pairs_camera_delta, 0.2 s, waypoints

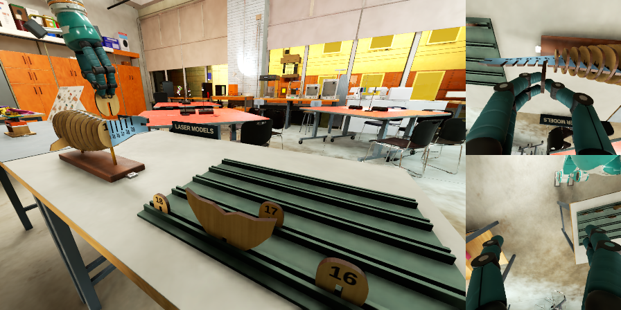R 368 -194 -253, 0 94 34, -75 -22 62, 126, tips 0 -75 146, 12 74 147, -12 74 147. L -318 -161 425, 14 90 42, -86 -10 50, 0, tips 0 8 145, 12 -9 146, -12 -9 146. Base. Head 41 20. Camera 1064, 0 -94 -34

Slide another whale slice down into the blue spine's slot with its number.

R: position x=+0 y=+0 z=+0 | L: position x=-2 y=+6 z=+3 rotation rx=+0.5 ry=+0.0 rz=+0.0 thumb thumb_x=+0 thumb_y=-24 thumb_z=-14 index index_x=+0 index_y=+19 index_z=-10 middle middle_x=+0 middle_y=+18 middle_z=-9 | base forward=+0 left=+0 turn_left=+0.0 | head pan=-0.1 tilt=+0.0
